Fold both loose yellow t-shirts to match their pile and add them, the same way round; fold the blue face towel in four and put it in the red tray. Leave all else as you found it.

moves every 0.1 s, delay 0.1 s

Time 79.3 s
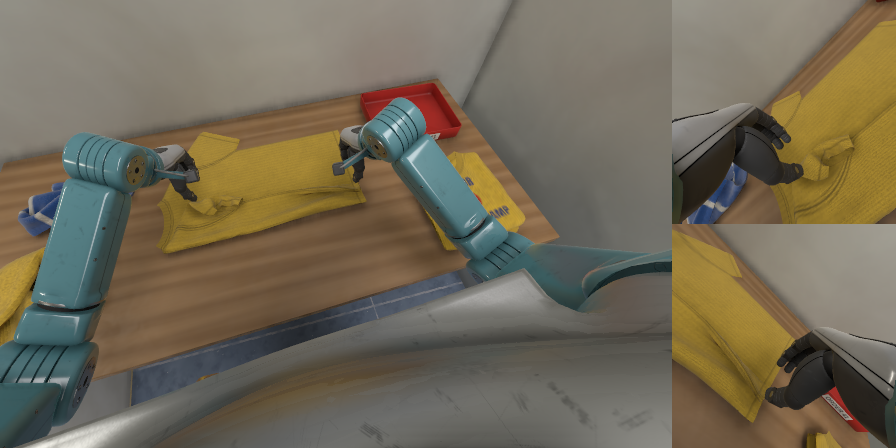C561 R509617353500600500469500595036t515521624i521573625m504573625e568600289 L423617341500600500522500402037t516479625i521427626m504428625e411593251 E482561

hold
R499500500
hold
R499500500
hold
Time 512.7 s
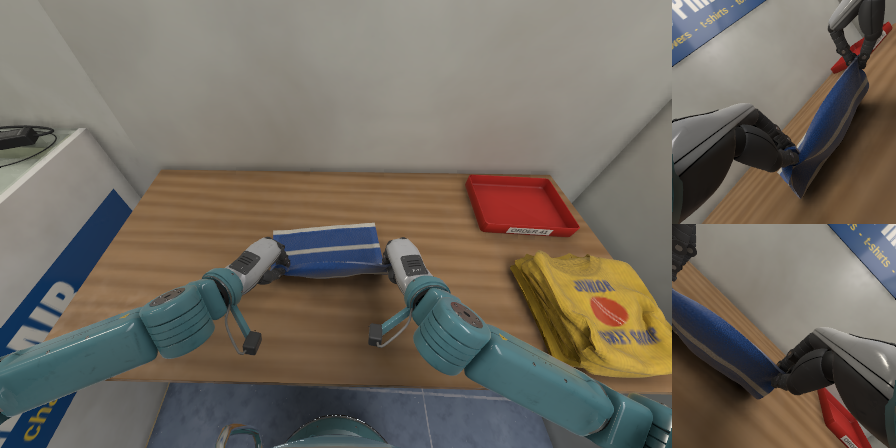C550 R527616324496590544492456589000t515540625i522550626m503547624e597599252 L473616324518590540463544419000t517462625i522447627m506451625e387585256 E500550

Re502500496 L498503497
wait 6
R500501499
R500501500
R500499505498499500500 L498499505498500501500
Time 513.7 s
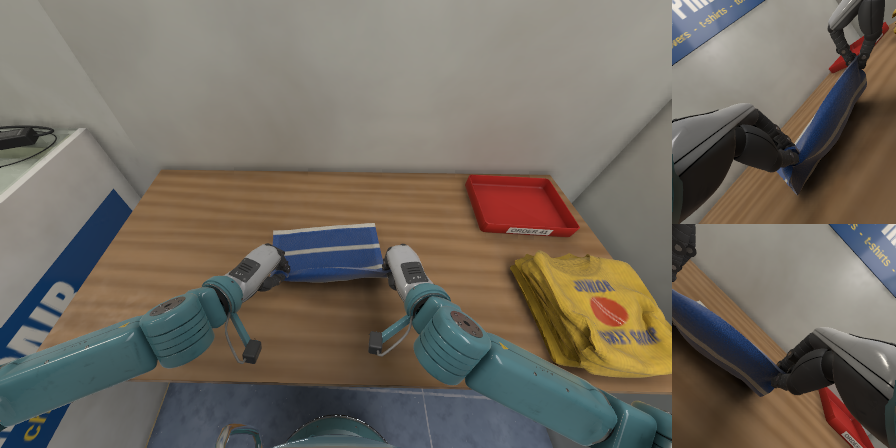C550 R527617322496590544492456590000t515540625i522550626m503547624e598600250 L473617322518590540462544419000t517462625i522447627m506451625e387586254 E500550

R500496513495499500500 L498496512495499502500
R500496519492499499500 L498495518493499504500
R500496522491498499500 L498495520492499504500
R500497524490498499500 L498496521492498504500
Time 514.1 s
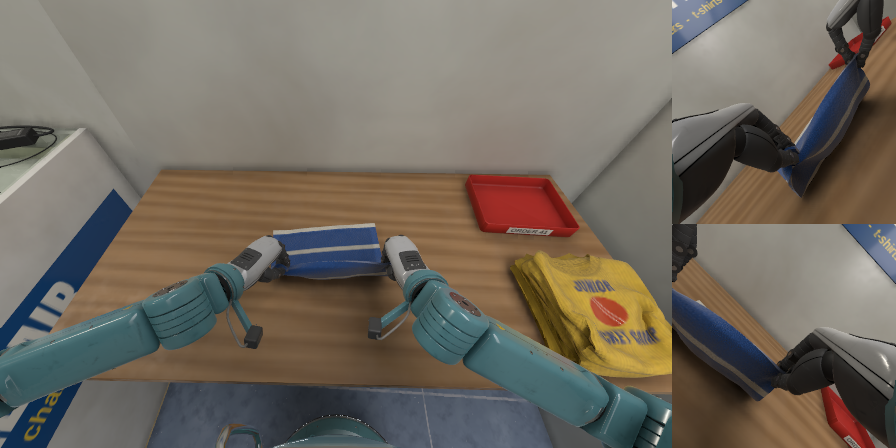C550 R527616327496592538491462592000t515540625i522550626m503547624e596599255 L473616326516592535462538416000t517462625i522447627m506451625e388584259 E500550

R500498526490498499500e494491528 L498497522491498505500
R499500527490498499500e493490528 L498500524490498505500
R499502529490498499500e490490527 L497502526490498505500
R499505529489499499500e488490525 L497504526491498505500
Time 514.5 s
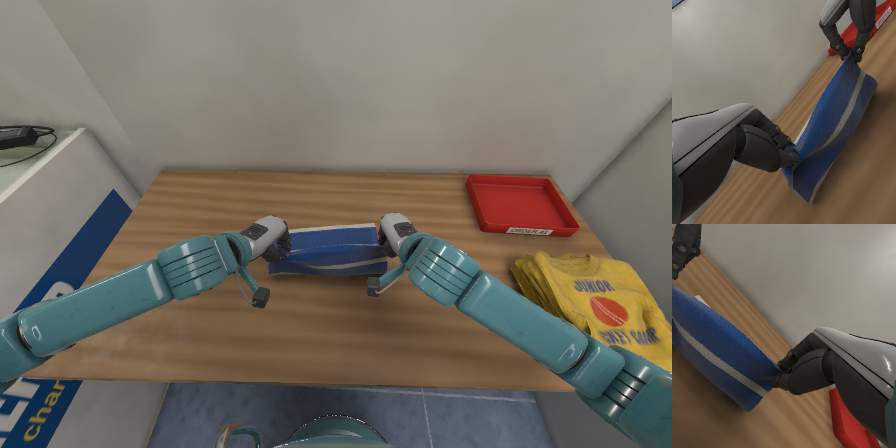C550 R526615338497597523487477596000t515540625i522550626m503547624e592594270 L472615336509597521463523410000t517462625i522447626m506451625e393581272 E500550

R499507530489499499500 L497507526491498504500
R499509530489498499500 L496509527490498504500
R498511529489498499500 L496510527489498505500
R498512528489499499500 L496512525489499505500
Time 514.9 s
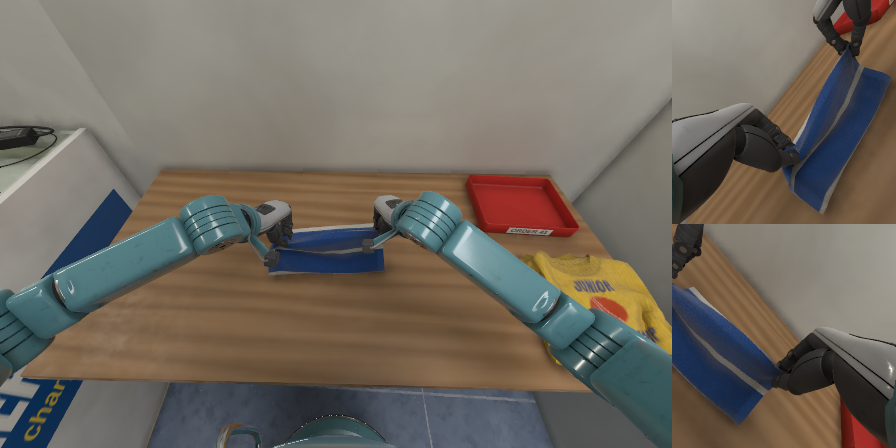C550 R526618348499600510485490598000t515540625i522550626m503547624e587591278 L471618345504599510464510407000t517462625i522447626m506451625e398580279 E500550

R499514526489499498500 L496514524490499505500
R499516524489499498500 L496515523490499505500
R499517523489499499500 L496516521490499505500
R500517521490499499500 L497517519490499504500
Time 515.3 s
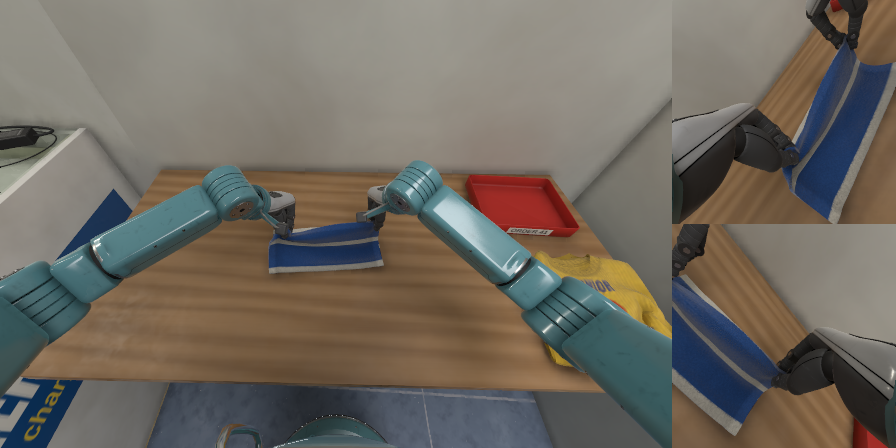C550 R524624360502600491483509598000t515540625i522550626m503547624e576585289 L471624355497600492465492407000t517463625i522447626m506451625e409577289 E500550

R500517518491500499500 L497517517491499504500
R500516515492500499500 L496516515492500504500
R500515513493500499500 L496515513493500503500
R501511509 L497510508496500502500
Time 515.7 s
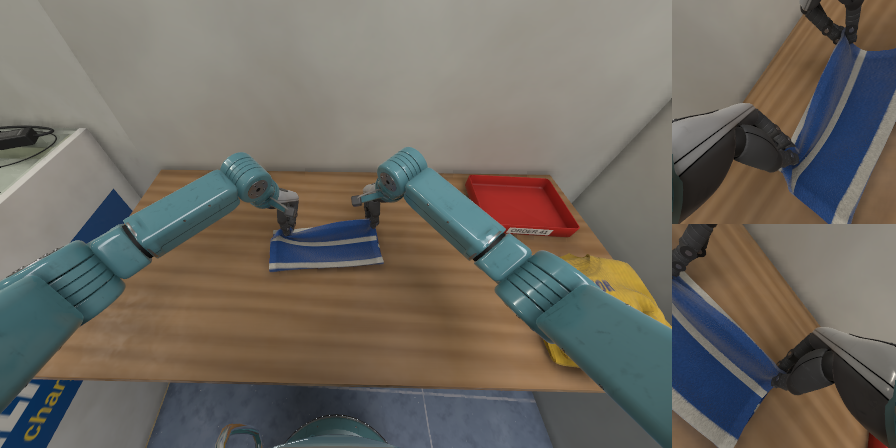C550 R524630366504598478482522596000t515540625i522550626m503547624e567580294 L470630361493598480467478408000t517463625i522447626m506451625e418575294 E500550

hold
L497501501
hold
R502502500499501500500
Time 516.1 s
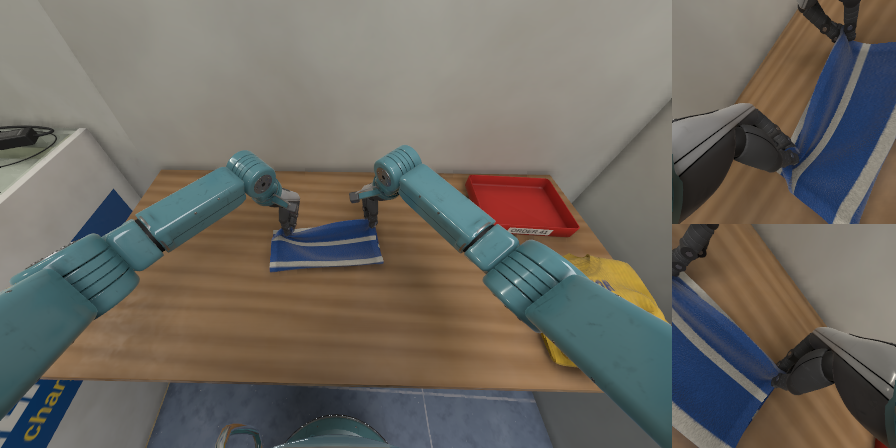C550 R523632368505597477482524596000t515540625i522550626m503547624e566579295 L470632363492597477467476409000t517463625i522447626m506451625e420575295 E500550

hold
hold
R503502500
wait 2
R503497495501500501500 L498495494501500501500
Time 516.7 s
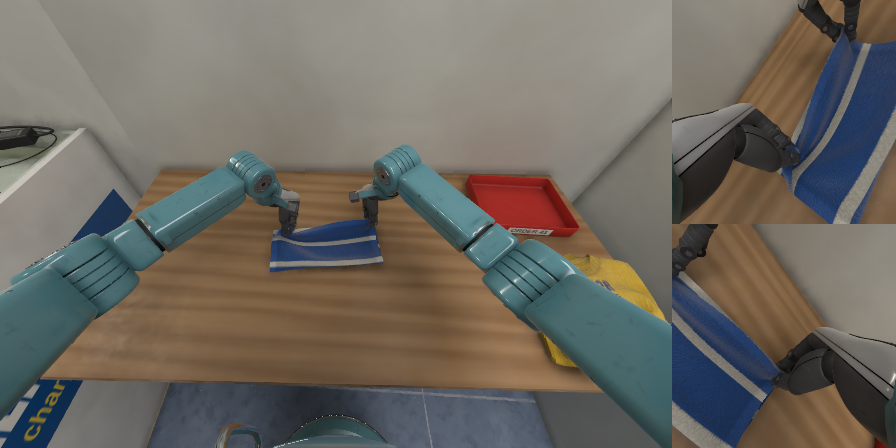C550 R523632368505597476483524595000t515540625i522550626m503547624e566579295 L470632363492597477467476409000t517463625i522447626m506451625e420575295 E500550

R503491488503500501500 L498488484502500500500e481499494
R503487484504500501500 L499484478503500499500
R504487484504501501500 L499484476504500499500
R504489486504501501500 L499487478504500499500
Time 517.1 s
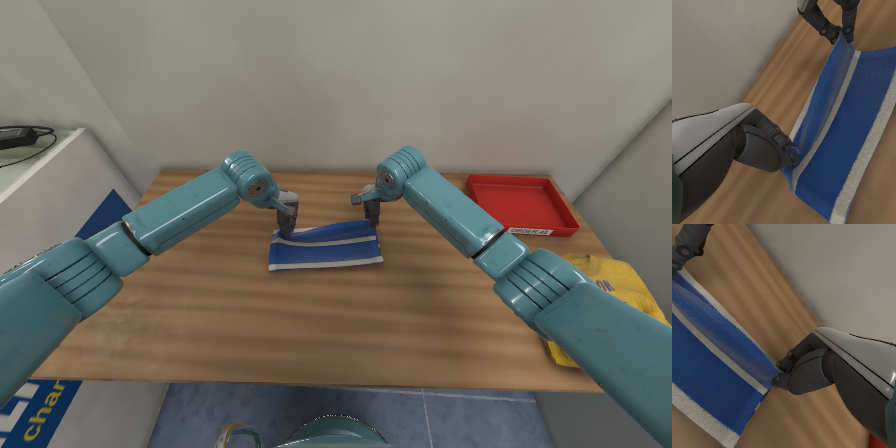C550 R524627363504598481482520596000t515540625i522550626m503547624e572583292 L471627356494598482467480408000t517463625i522447626m506451625e411575291 E500550

R503491488505500501500 L499489481505500499500
R503494491505500501500 L498492486505500499500
R502497494505500502500 L497496490505500499500
R502502500502500501500 L498501498502500500500
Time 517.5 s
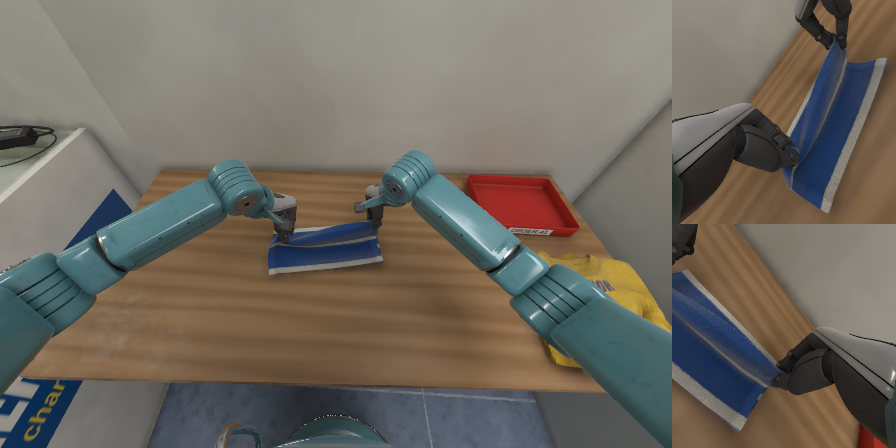C550 R524624359503599487482513598000t515540625i522550626m503547624e576585289 L471622350496599488466488407000t517463625i522447626m506451625e407576288 E500550

R502507506497500500500 L497508506497500501500
R501512513494501499500 L497514514493500503500
R500516517492501499500 L497519518492500503500
R501518516493500499500 L497520517493500503500
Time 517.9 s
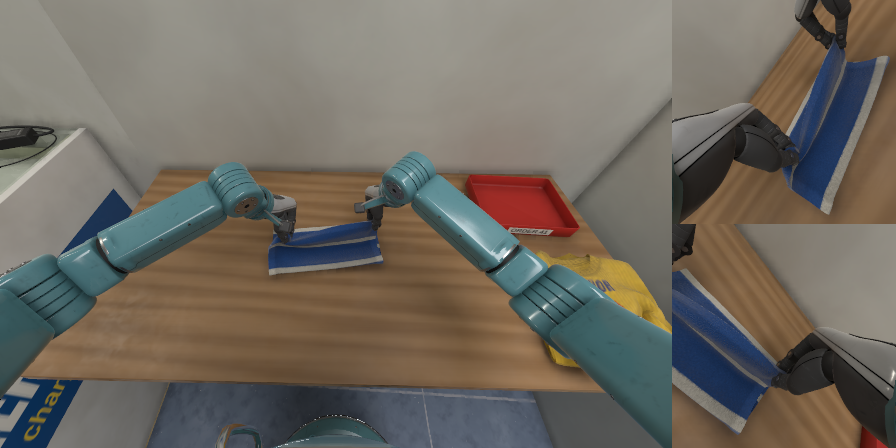C550 R524626361503599485482515597000t515540625i522550626m503547624e575585290 L471625352495599486466485407000t517463625i522447626m506451625e408577289 E500550

R501517513494500499500 L497519514495500503500
R501516510496500499500 L497517511496500503500
R501516508496500500500 L497515509497500502500
R501512505 L497510505498500501500
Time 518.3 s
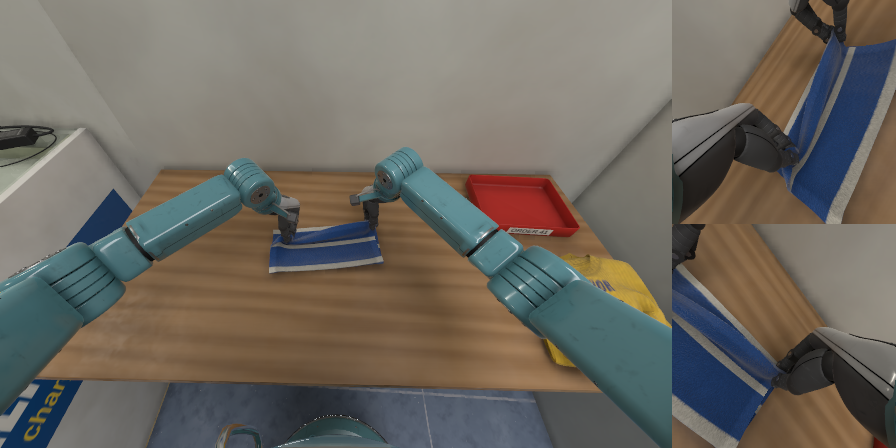C550 R523633366505597476482524595000t515540625i522550626m503547624e565580295 L470633358492597477467476409000t517463625i522447626m506451625e417576293 E500550

R502506503499501500500 L497505502
hold
hold
hold
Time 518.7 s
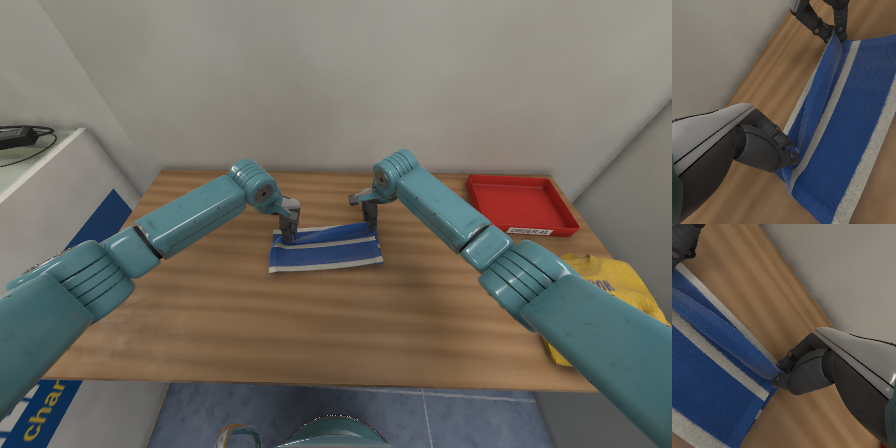C550 R523635367505597474483526595000t515540625i522550626m503547624e564579295 L470635359492597476467475409000t517463625i522447626m506451625e418577293 E500550

hold
L497502500499500501500
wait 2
R502502501t505536481 L498501500t503461480i497527486
R502501502t503523489i497486493m501500498 L498501501t501474488i498515493m499501497
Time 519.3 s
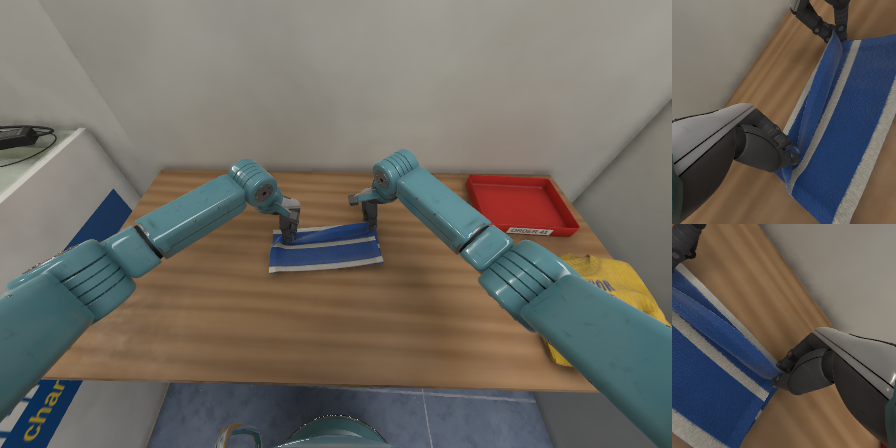C550 R523635367505597474483526595000t515540625i522550626m503547624e564579295 L470635359492597476467474409000t517463625i522447626m506451625e418576294 E500550

R501501503t501495498i499510500m500517501 L498501502t499503498i500491500m498487500
R502502503t501475500i500526500m499531501 L498501503t498523500i500476500m499469502
R502502502t502470501i502525500m501529502 L499501503t497528500i500478499m499472501
R500501502i501522499 Li500480498m500481499
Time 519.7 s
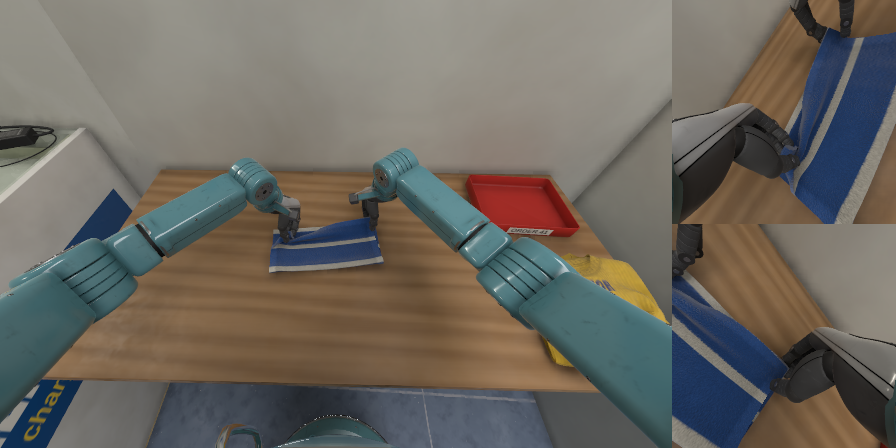C550 R524635368505596474483526595025t515528624i520567626m503569625e564579296 L470635360491597475467474409027t516473625i521432627m504430626e419576294 E500550

R499501502t500490500i501509499 L501500502t500509499i500491499m500494499
R499500502t500498500 L501500503t500501500i500497500
R499500502 L501500503
R499500503i500499500 L501500503t500499500
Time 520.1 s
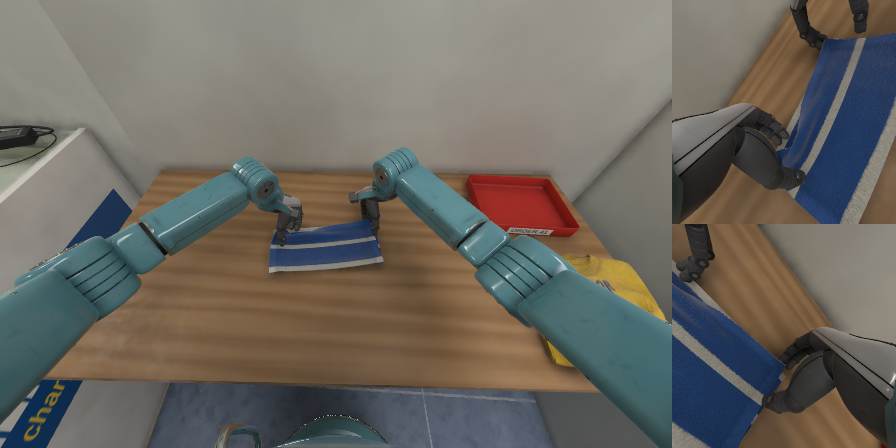C550 R524635369505596474483526595053t515513625i522581625m504580626e563578296 L470635361491597475467474409053t515487625i521419626m504419625e420576295 E500550

L501499503
R499500502 L501499502
R499500502 L501500502
R499500503 L501500502
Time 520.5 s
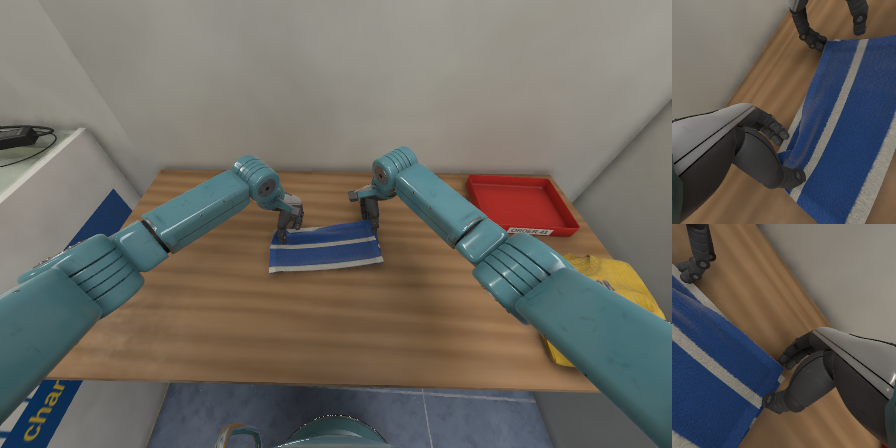C550 R523635370505597474483526595052t515513625i521580625m504580626e561577297 L471635362491597475467474409052t515487624i521420626m504419625e421575295 E500550

L501500503
R500500502 L501500503
R500500502 L501500502
R500500503 L501500502
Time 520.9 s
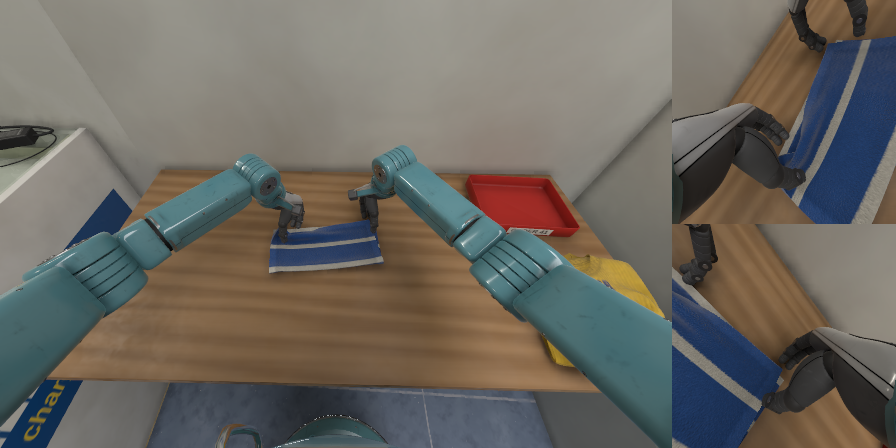C550 R523635371505596474483526595052t515513625i521580625m504580626e560576297 L471635363491597475467474409052t515487624i521420626m504419625e422575296 E500550

R499500503 L501500502
R499499502 L501500502
hold
R500500500 L500500501
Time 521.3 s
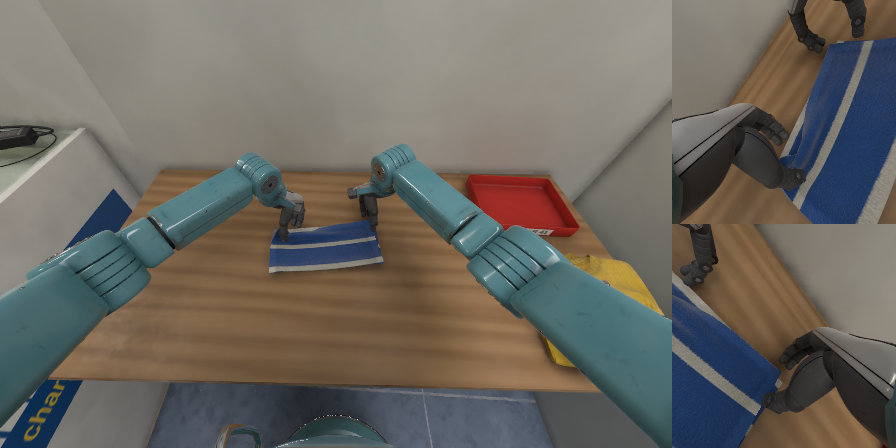C550 R523635372505597474483526595052t515513625i521580625m504580626e560575298 L471635364491597475467474409052t515487624i521420626m504419625e423575296 E500550

hold
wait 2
R500496500501499501500 L498498500504498499500
R501492499503497501500 L496497501508495498500
R501490497503497501500 L495497502511493497500
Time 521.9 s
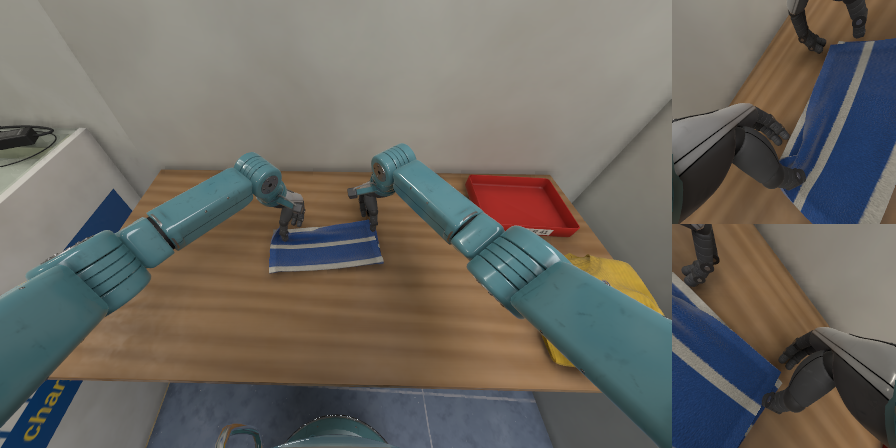C550 R523634372504597475482525595052t515513625i521580625m504580626e561576297 L471634364493597479469478408052t515487624i521420626m504419625e420576295 E500550

R502489496503497500500 L494496504512493497500
R501488496504496501500e516503497 L493497504513492497500e483506488
R502487495504495501500 L493498503514491497500
R503486493505492501500 L494501503514491497500
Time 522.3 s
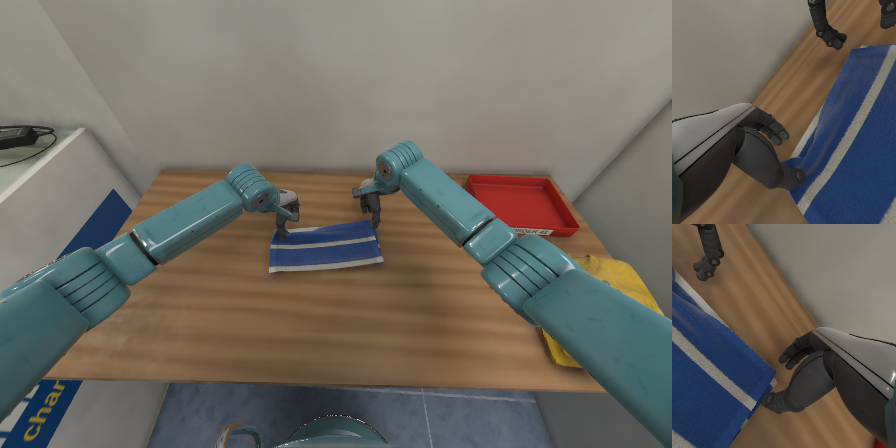C550 R523629371504598481476519595052t515513625i521580625m504580626e568578296 L469633366498600497479496402052t515487624i521420626m504419625e414579290 E500550

R503485491505488502500 L493502504514490498500
R503485490505486502500 L493503505515489498500
R503485490505485503500 L492504505514488499500
R502487489505484503500 L492504505512489499500
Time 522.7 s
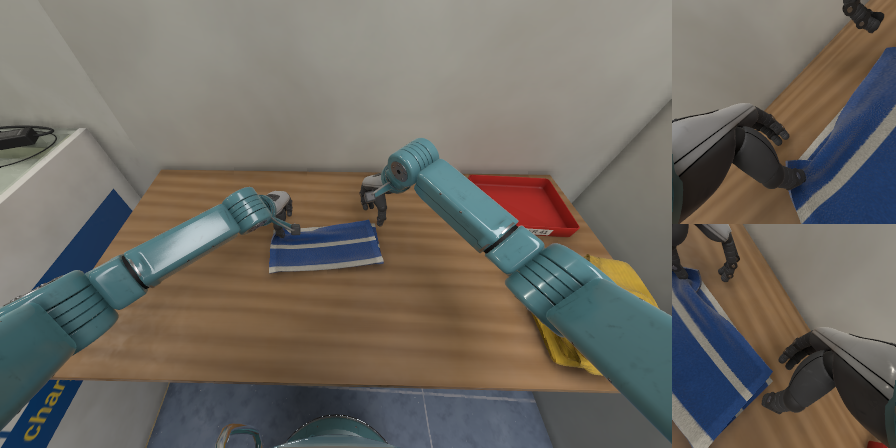C550 R525623367505599490460511591052t515513625i521580625m504580626e577580293 L466634369501598518495518402052t515487624i521420626m504419625e412585283 E500550

R502488489505483503500 L493503505509491500500
R501489490505483504500 L492502505506493501500
R500491490505484504500 L492501505505495501500
R498493491503485502500 L493502505503497500500
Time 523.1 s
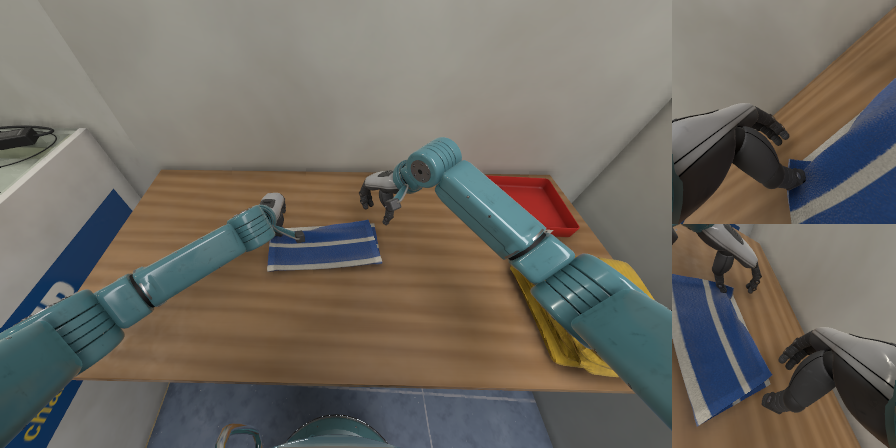C550 R525618363501600498438502579052t515513625i521580625m504580626e584581289 L462635372498596529507529405052t515487624i521420626m504419625e414589281 E500550

R496493493501485501500 L495502505
R494494495499487500500 L495501505
R494496497499489500500 L496501504
R496498498500493500500 L497501503
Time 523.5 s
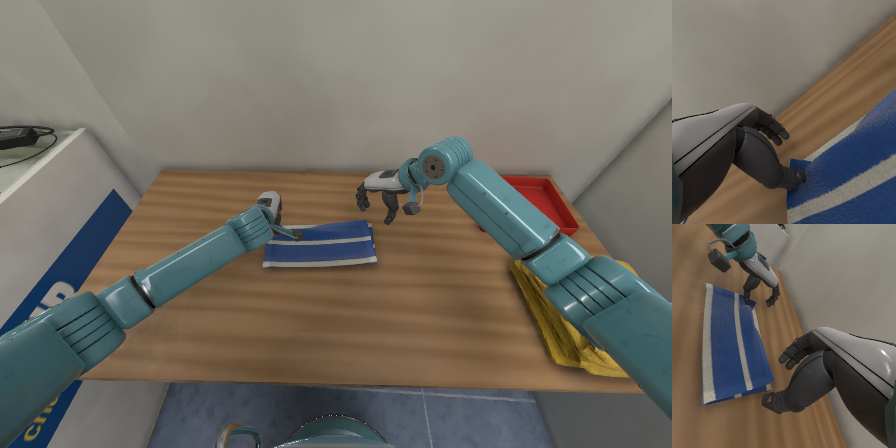C550 R524615361500600500425500566052t515513625i521580625m504580626e585580290 L460635373498595531508531405052t515487624i521420626m504419625e414588281 E500550

hold
hold
R500500500
R499500500500499500500t500503500i500498500m500498500 L500500500
R496500498500496500500t500505499i500497500 L500493500500501500500
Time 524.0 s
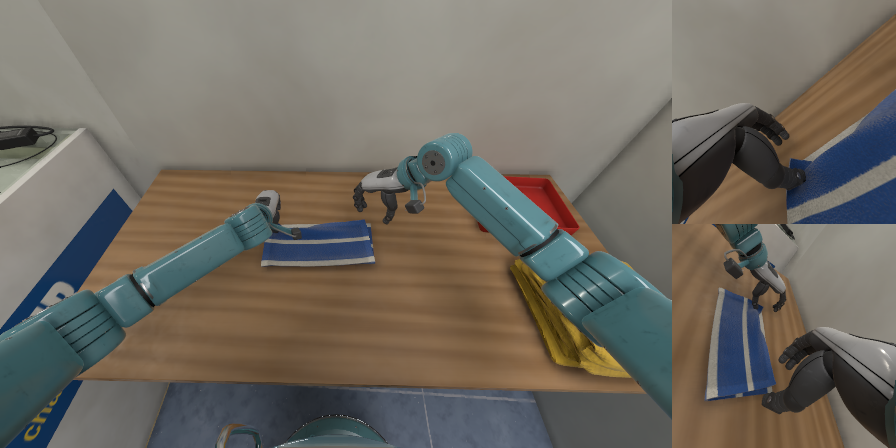C550 R523615360500600500421500561052t515513625i521580625m504580626e585579291 L460635374497595531508531405052t515487624i521420626m504419625e414588281 E500550

R492501497501492500500t500502500i500498500 L499485499500503500500
R489502496501488500500t500505500i500497500m500498500 L499479498500504500500
R487502495501486500500t500499500i499500500m500499500 L498477497500504500500e486489503
R485503495502485499500t500499500 L498476496500505500500
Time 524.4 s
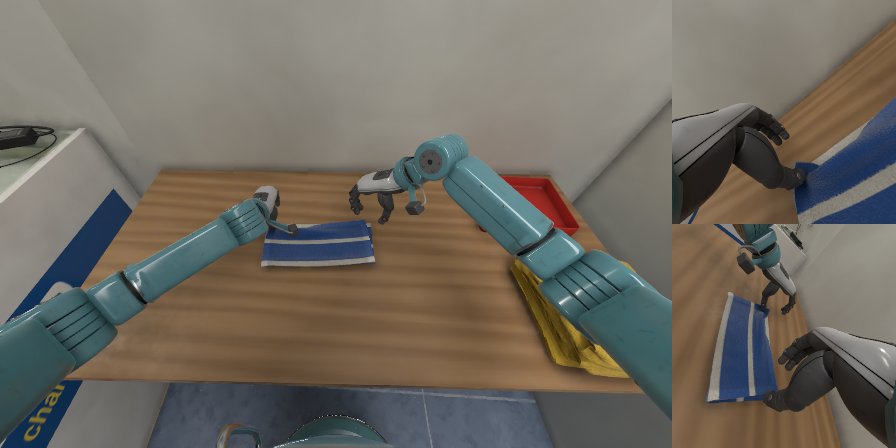C550 R519615359500600501413499550044t515518624i521577625m504577626e583579292 L460628373499595531505531405052t515487624i521420626m504419625e409585282 E500550

R484504496502485499500i500501500 L496477495500506500500
R482504496502486500500 L492476492499507500500
R480505497501487500500 L487477488499507500500
R479507497501488499500 L482477483499507500500
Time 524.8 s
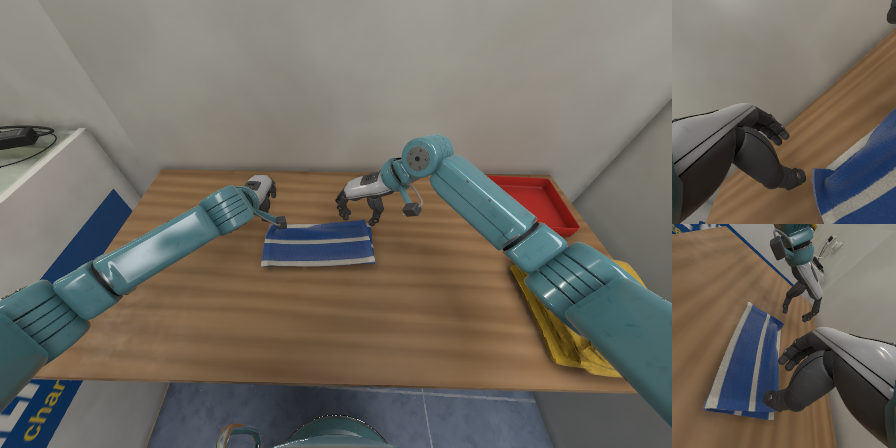C550 R512617357500600504405499531046t515516624i521578625m504577626e577578294 L457618370501595530496530405052t515487624i521420626m504419625e401580281 E500550

R478507497501488499500 L477478479498508500500
R478508498501489499500 L472479476498508500500
R478509498501489500500 L468481474498507500500
R478510498501489500500 L466483472498507500500
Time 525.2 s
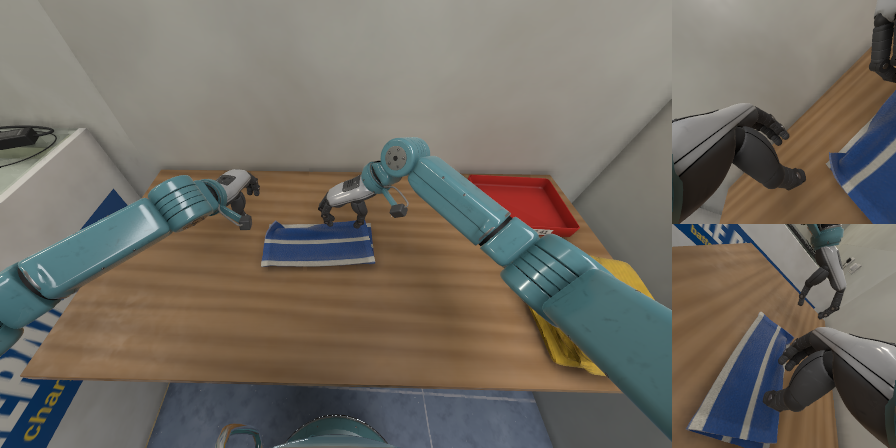C550 R503620356500600505401500514046t515516624i521578625m504577626e568577297 L447609361504596528485529405052t515487624i521420626m504419625e386572272 E500550

R479509499501490499500 L466485472498506500500
R481508499501491499500 L468487474499506500500e470468470
R484507499501493500500 L472490477499505500500e476469473
R491505500500496500500 L483494486
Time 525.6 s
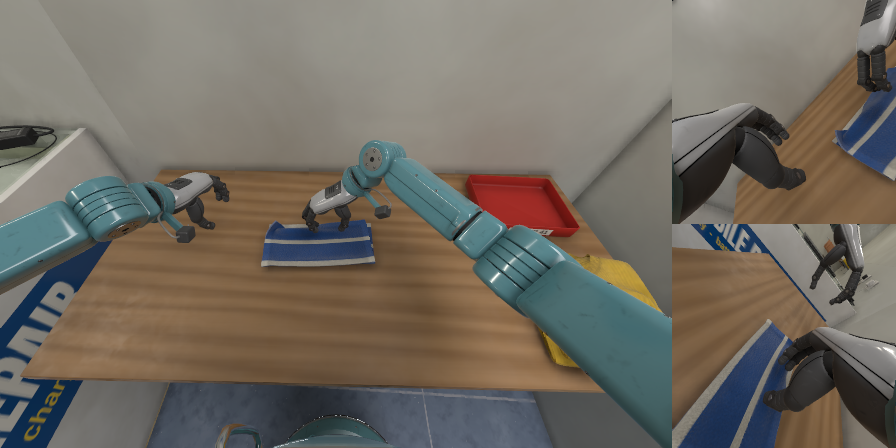C550 R495623356500600507400500501046t515516624i521578625m504577626e561575298 L435603351506596526478527406052t515487624i521420626m504419625e375562262 E500550

hold
L500501500499500500500
R500500500
hold
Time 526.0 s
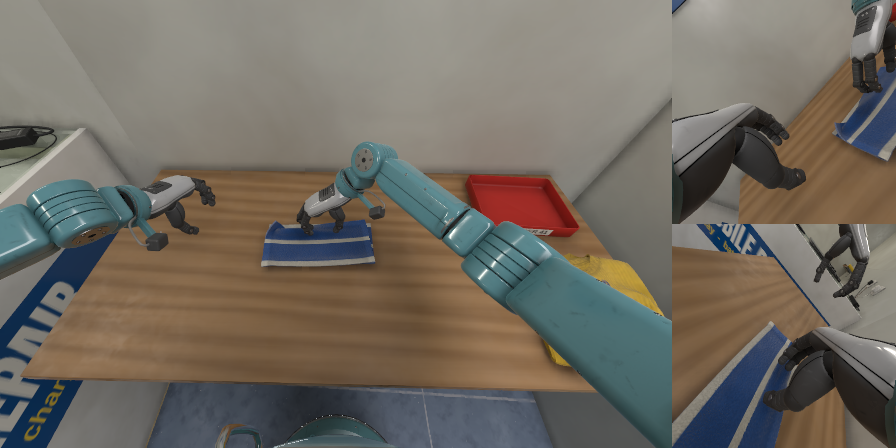C550 R493625356500600506400500497046t515516624i521578625m504577626e557574299 L430602347507597525475526407052t515487624i521420626m504419625e372557258 E500550

hold
hold
R496510500
R492519500498500500500
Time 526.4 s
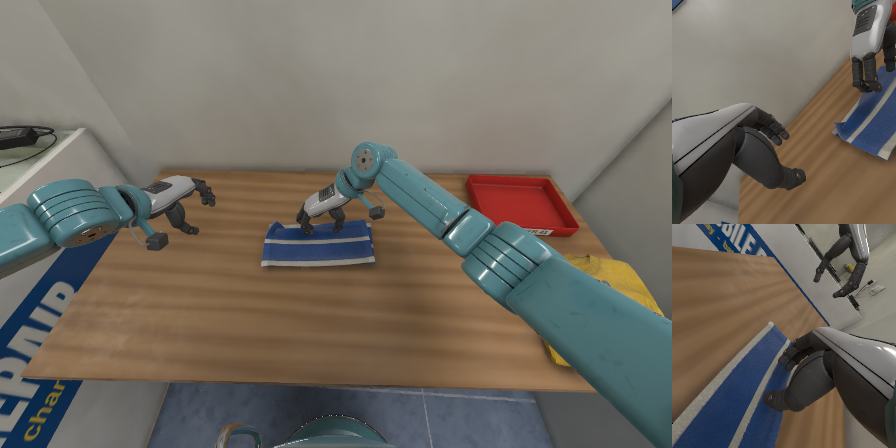C550 R493625356500600507400500497046t515516624i521578625m504577626e557574299 L430602347506597525475526407052t515487624i521420626m504419625e372557258 E500550

R490524500497500500500e481495501
R492521501e482493503
R496514501
R498505501500500500500
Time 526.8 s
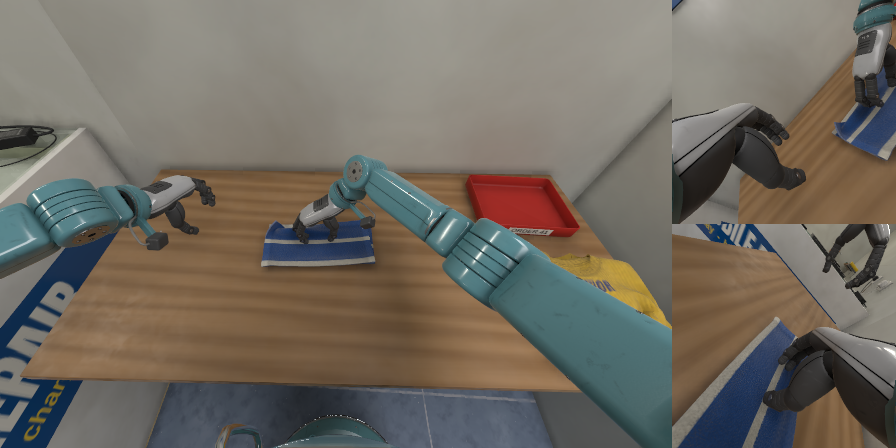C550 R489635356500600504400500497046t515516624i521578625m504577626e549572299 L430602347506597525475526407052t515487624i521420626m504419625e372557258 E500550

R499500500
R500499500
hold
hold
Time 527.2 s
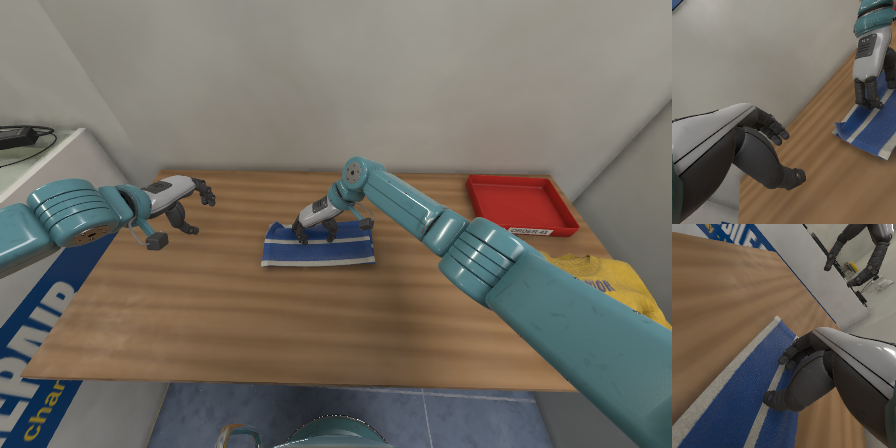C550 R489635356500600503400500497046t515516624i521578625m504577626e549572299 L430602347506597525475526407052t515487624i521420626m504419625e372557258 E500550

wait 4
R500504500
R500509500
R500511500
R500510500e495497501
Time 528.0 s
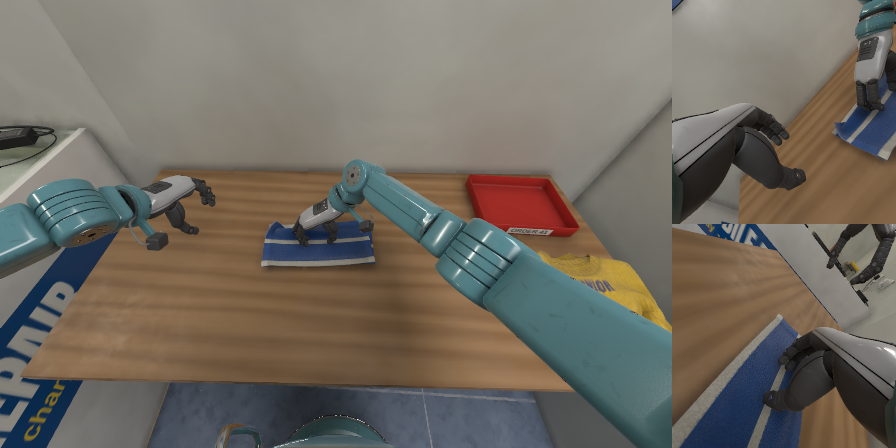C550 R489638356500600503400500497046t515516624i521578625m504577626e547572299 L430602347506597525475526407052t515487624i521420626m504419625e372557258 E500550

hold
R501504500m500501500
L500500500
Rm500502500
Rt500503500i500498500m500498500
Rt500505500i500496500m500496500
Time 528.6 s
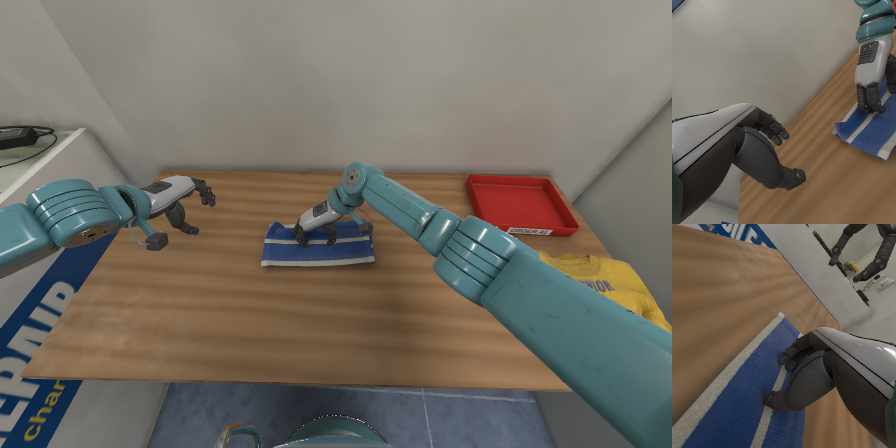C550 R489638356500600504400500497046t515516624i521577625m504577625e547571299 L430602347506597525475526407052t515487624i521420626m504419625e372557258 E500550

hold
Rt500505500i500496500m500496500
Rt500505500i500496500m500496500
Rt500505500i500496500m500496500
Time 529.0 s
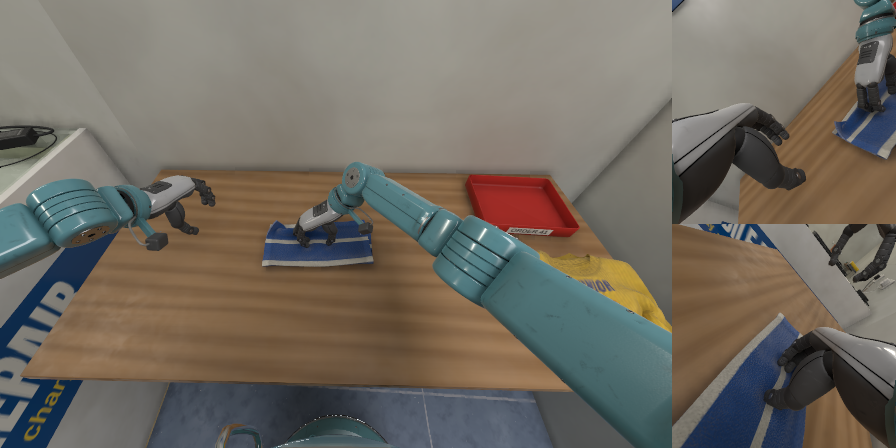C550 R488638356500600504400500497039t515519625i521573625m504572625e547571299 L430602347506597525475526407052t515487624i521420626m504419625e372557258 E500550

Rt500505500i500496500m500496500
Rt500505499i500496500m500496500
Rt500506499i500496500m500496500
Ri500496500m500496500
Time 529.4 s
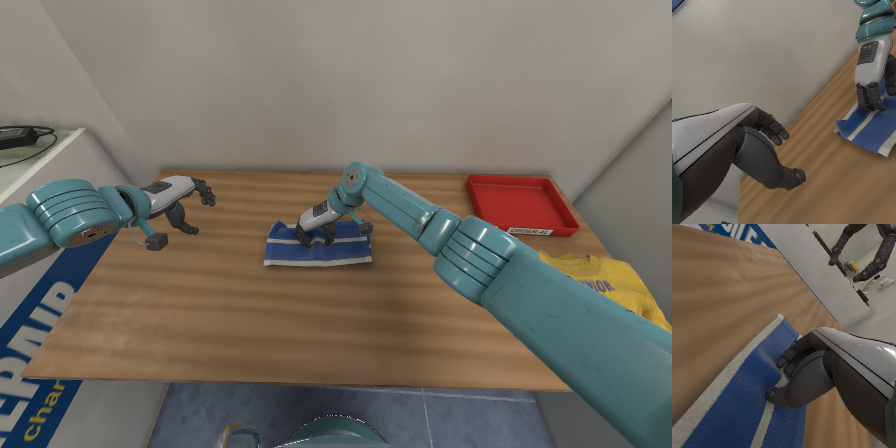C550 R488638356500600504400500497032t515522624i521570625m504569625e547571299 L430602347506597525475526407052t515487624i521420626m504419625e372557258 E500550

Rt500504500i500495500m500496500
Ri500495500m500496500
Rt500504500i500495500m500496500
Rt500504500i500495500m500496500
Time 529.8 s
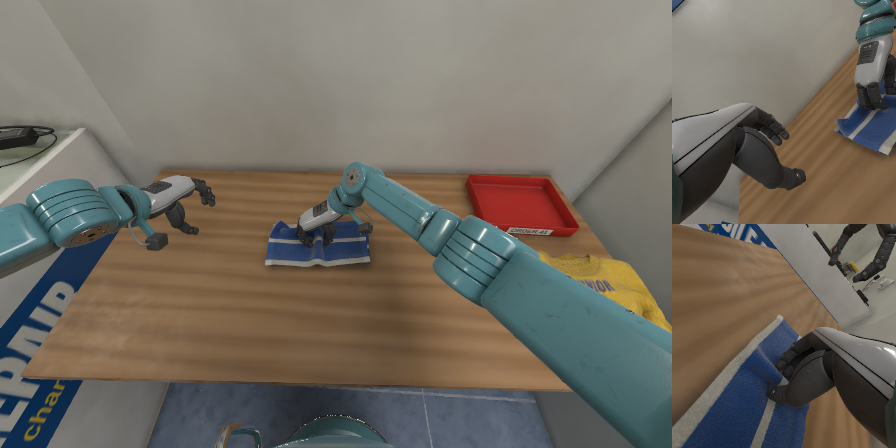C550 R488638356500600504400500497023t515526624i521564625m504564625e547571299 L430602347506597525475526407052t515487624i521420626m504419625e372557258 E500550

Rt500505500i500495500m500496500
Rt500505500i500494500m500495500
Rt500505500i500494500m500495500
Rt501506500i500493500m500495500
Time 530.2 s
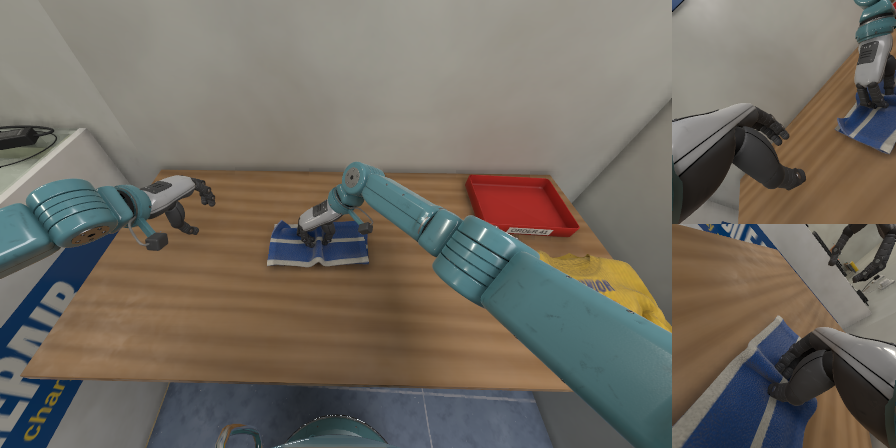C550 R488638356500600504400500497016t515529625i521560626m504559625e547571299 L430602347506597525475526407052t515487624i521420626m504419625e372557258 E500550

Rt501506500i500492499m500495500
Rt501502500i500496499m500495500
Rm500494500
Rm500494499
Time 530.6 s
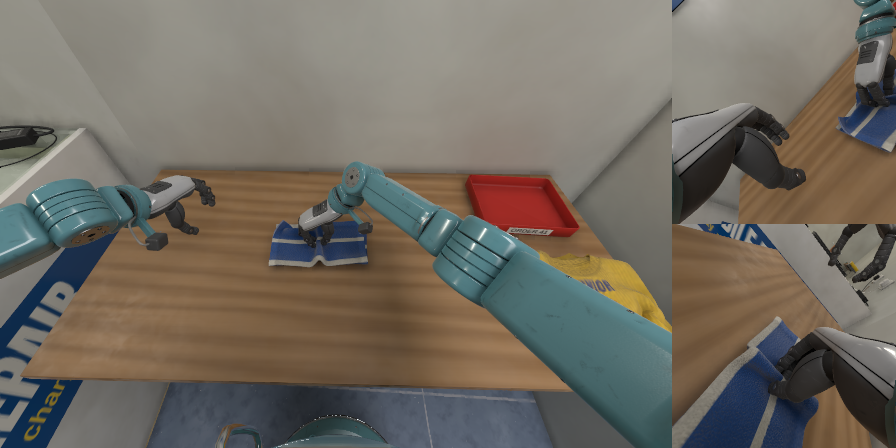C550 R488638356500600504400500497010t515530625i521556626m504554626e547571299 L430602347506597525475526407052t515487624i521420626m504419625e372557258 E500550

Rm500493499
Rt501505499i500498499m500498499
Rt502518495i499490496m500494497
Rt503531488i498482492m500490494
Rt505538482i498476488m501487492
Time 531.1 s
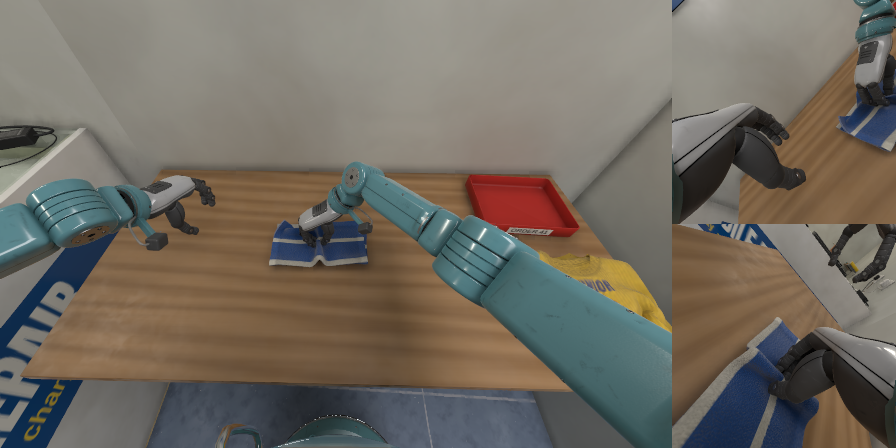C550 R488638356500600504400500497005t515532625i521554625m504552626e546571299 L430602347506597525475526407052t515487624i521420626m504419625e372557258 E500550

hold
Rm503488493
Re501497502
Rt505536483i499477489m504488494
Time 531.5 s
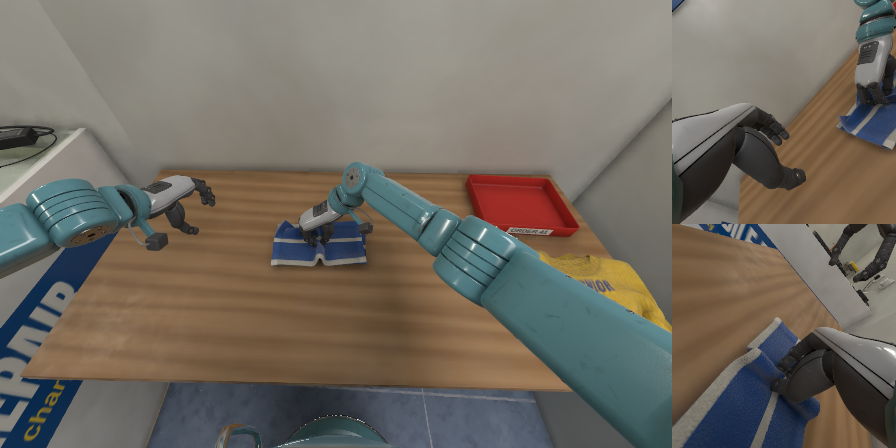C550 R489638356500600504400500497002t514534624i520553625m502551625e547571299 L430602347506597525475526407052t515487624i521420626m504419625e372557258 E500550

hold
Rm504487494
Rt505537482i499476488
Rm504487493e502498501
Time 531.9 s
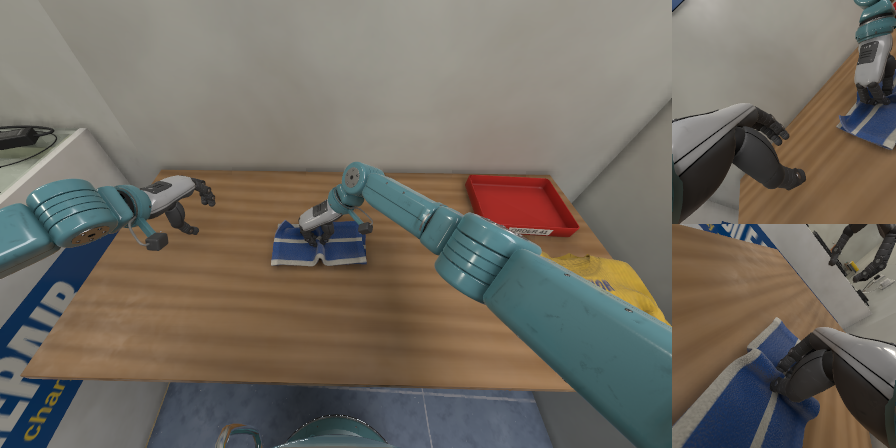C550 R488638356500600504400500497002t514534624i520552625m502550625e547570300 L430602347506597525475526407052t515487624i521420626m504419625e372557258 E500550

hold
R502503499t505538482
hold
hold
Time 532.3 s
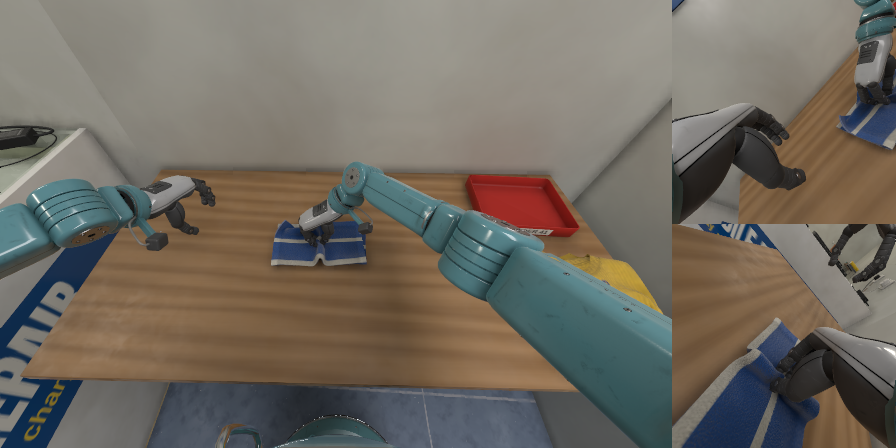C550 R488638356500600504400500497002t514534624i520552625m502550625e548569300 L430602347506597525475526407052t515487624i521420626m504419625e372557258 E500550

Ri498476488m504487493
Re500497502
Rt505539482
Rm504486493
Rt505539481i497476487
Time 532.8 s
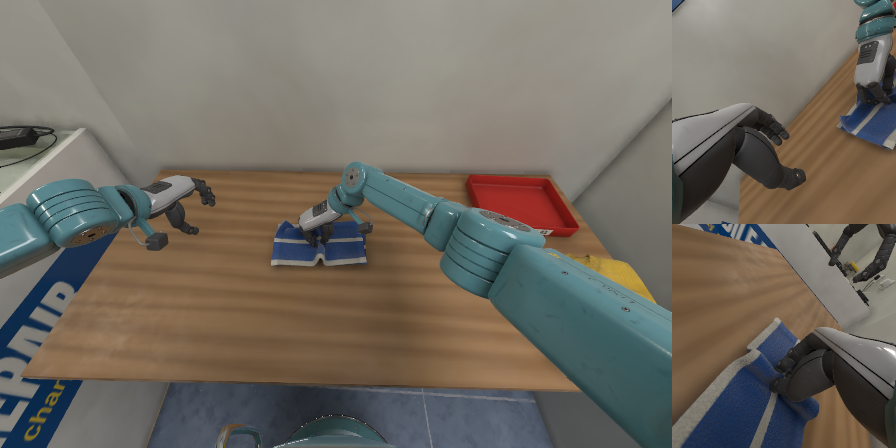C550 R488638356500600504400500497001t515534625i522551626m502550626e548568301 L430602347506597525475526407052t515487624i521420626m504419625e372557258 E500550

Rt505540481
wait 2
Ri497475487m503485492
hold
R501504499
hold
R501503499
R502497499e508497503
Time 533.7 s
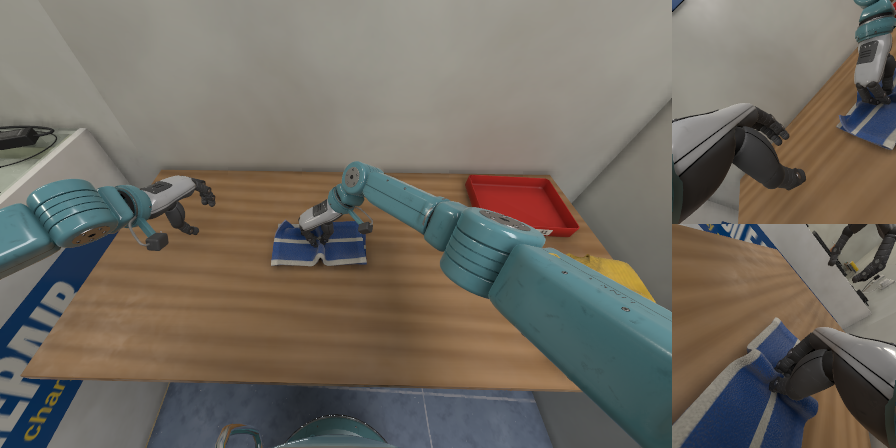C550 R488638356500600504400500497001t515534625i522551626m504549626e548568301 L430602347506597525475526407052t515487624i521420626m504419625e372557258 E500550

R503490499
R503483499
R502479499
R501476500
